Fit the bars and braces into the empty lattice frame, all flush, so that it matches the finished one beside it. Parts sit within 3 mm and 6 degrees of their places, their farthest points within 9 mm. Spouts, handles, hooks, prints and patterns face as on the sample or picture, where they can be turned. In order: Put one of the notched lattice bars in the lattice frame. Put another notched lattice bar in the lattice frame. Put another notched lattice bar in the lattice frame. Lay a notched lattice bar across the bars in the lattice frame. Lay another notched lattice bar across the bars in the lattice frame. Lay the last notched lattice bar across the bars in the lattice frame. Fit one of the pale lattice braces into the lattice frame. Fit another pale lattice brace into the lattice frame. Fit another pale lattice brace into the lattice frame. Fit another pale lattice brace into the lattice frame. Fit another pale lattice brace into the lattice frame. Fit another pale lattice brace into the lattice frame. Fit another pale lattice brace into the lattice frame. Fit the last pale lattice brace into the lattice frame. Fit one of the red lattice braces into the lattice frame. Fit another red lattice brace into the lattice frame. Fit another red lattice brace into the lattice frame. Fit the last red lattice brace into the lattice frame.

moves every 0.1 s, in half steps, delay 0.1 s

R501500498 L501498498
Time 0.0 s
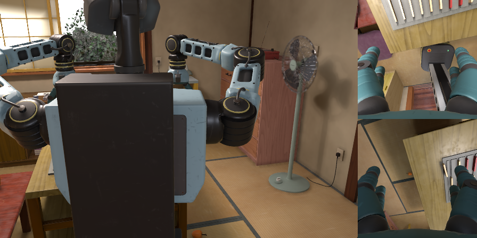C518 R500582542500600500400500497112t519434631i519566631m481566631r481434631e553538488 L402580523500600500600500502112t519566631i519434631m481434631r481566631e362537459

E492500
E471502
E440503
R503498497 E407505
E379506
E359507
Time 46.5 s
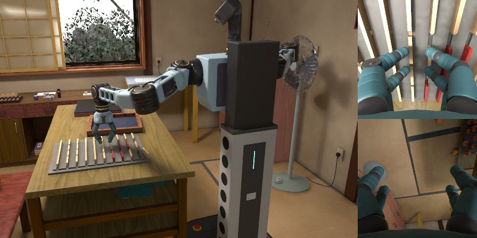C518 R582610718500600500400500491102t518441631i519559631m481559631r481441631e650551684 L417635580500600500596500527024t518520631i519480631m481479632r481520631e472574527

L500510480e507490494
Le502490498
hold
hold
hold
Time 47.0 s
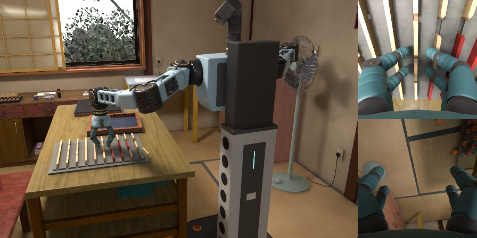C518 R582610718500600500400500491102t518441631i519559631m481559631r481441631e650551685 L416637576500600500596500527024t518520631i519480631m481479632r481520631e473572526

L500516502502500502500t500495500i500505500m500506499r500495500e494488501
L498530502e490482502
L498530502t500495500i500505500m500506500e490484502
L500516500500500502500t500495500i500505500m500505500r500495500e494488501
Lt500495500i500505500m500505500r500495500e498496500
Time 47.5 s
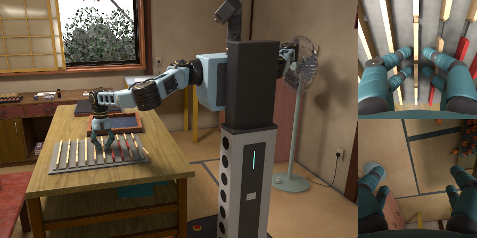C518 R582611718500600500400500491102t518441631i519559631m481559631r481441631e651551684 L416641577500600500596500527014t518514631i519484631m481485631r481515631e472570526

Lt500495500i500505500m500505500
Lt500495500i500505500m500505500r500495500
Lt500495500i500505500m500505500
Lt501500500i500500499m500500499r500495500
Lt500499499i500502499m500502499r500499500
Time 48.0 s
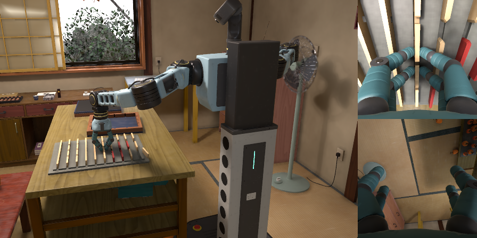C518 R582610718500600500400500491102t518441631i519559631m481559631r481441631e651551684 L416641577499600500596501527004t518509632i519489632m481489632r481510631e472570526

L500496500t500487493i500520490m500519490r500483491
L500486498t500476486i500536477m500535477r500468478
L500470498t500470479i500543464m500543464r500459465
L502454500r500460466
L504436509t500471480m500541466e502490498
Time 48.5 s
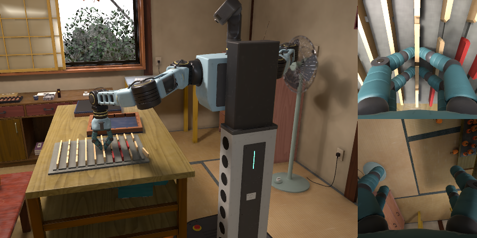C518 R582610718500600500400500491102t518441631i519559631m481559631r481441631e650551684 L416638577499600500596501527000t518507630i519491631m481492630r481507630e472568526

L505422523e493494504
L508424549
L512438575500502500500
L515456601
L517472617502504500500e428496548
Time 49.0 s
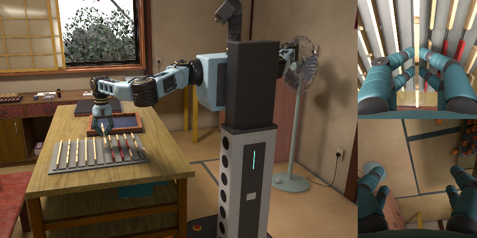C518 R582610718500600500400500491102t518441631i519559631m481559631r481441631e650551685 L417624586499600500596501527000t518507630i519491631m481492630r481507630e467566529

L517484625502504500500e423502559
L517492627502504500500
L517496625
L519498625502504500500
L519500627
